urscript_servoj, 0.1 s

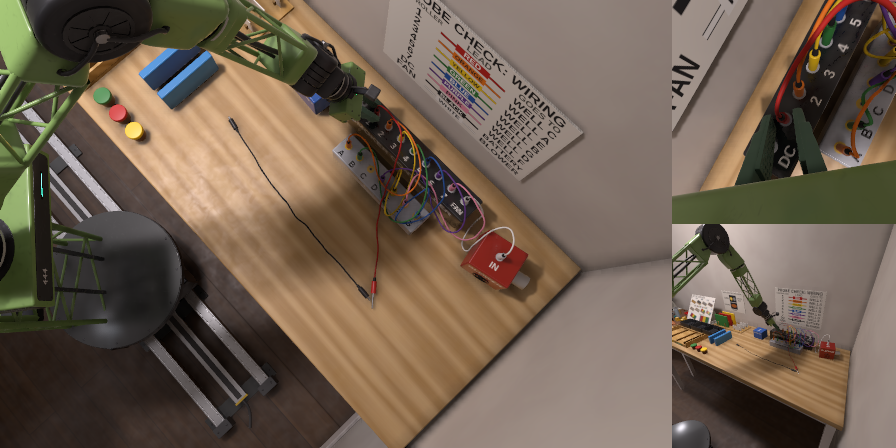R joints -18 48 106 -107 19 135, 947 203 98, 57 -15 -81, -25 -97 0, 24. Torso joints 741. Camera 826 -223 1188, -1 17 -99, 99 -14 -3
servoj([-0.3099, 0.8402, 1.8518, -1.8677, 0.3380, 2.3574])
rq_move(197)
set_torso([0.741])

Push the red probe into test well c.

servoj([-0.3101, 0.8401, 1.8527, -1.8706, 0.3391, 2.3600])
rq_move(194)
